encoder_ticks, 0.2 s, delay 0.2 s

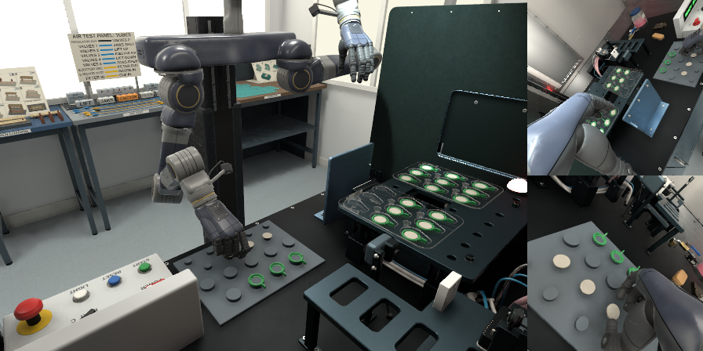R joints 93 15 -76 120 30 -88 -18, 406 -269 819, 0 0 -100, 97 22 0, 19, tips 16 23 106, 17 70 108, 6 43 74, -10 41 66, -21 39 60. L joints 74 103 -28 116 117 -103 31, 310 211 1175, 0 0 -100, -89 47 0, 96, tips 15 12 123, 21 -106 124, 4 -106 125, -13 -107 122, -28 -104 102. Torso joints 520. Base. Camera 937 -563 1323, -72 54 -44, 60 80 0
3107,2217,1185,3414,2387,1052,1847,19,16,23,106,17,70,108,6,43,74,-10,41,66,-21,39,60,2895,3221,1732,3364,3378,878,2397,96,15,12,123,21,-106,124,4,-106,125,-13,-107,122,-28,-104,102,520,0,0,2048

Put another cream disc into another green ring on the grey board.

3105,2172,1210,3406,2361,1049,1802,11,17,28,106,17,65,108,6,43,75,-10,41,65,-21,39,60,2896,3220,1732,3365,3377,879,2397,96,15,12,123,21,-106,124,4,-106,125,-13,-107,122,-28,-104,102,520,0,0,2048
